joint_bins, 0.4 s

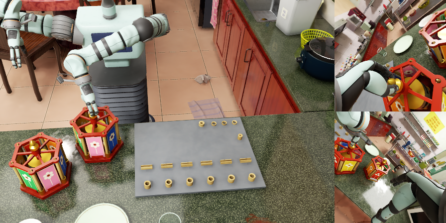R joints 146 117 -93 129 -113 105 -170, 386 -340 354, 0 0 -100, 100 0 0, 81, tips 13 -10 103, 18 89 104, 3 90 105. L joints 130 18 -101 72 120 -101 137, 566 -68 210, -1 1 -100, -88 -48 1, 12, tips 13 -30 104, 19 -54 105, 4 -54 102. Torso joints 174. Base. Camera 1476 159 1036, -73 6 -68, 8 100 0

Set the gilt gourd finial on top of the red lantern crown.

128 127 128 127 128 127 128 255 128 128 128 128 128 128 128 128 128 125 127 127 127 125 130 128 0 128 128 128 128 128 128 128 128 128 128 128 128 128
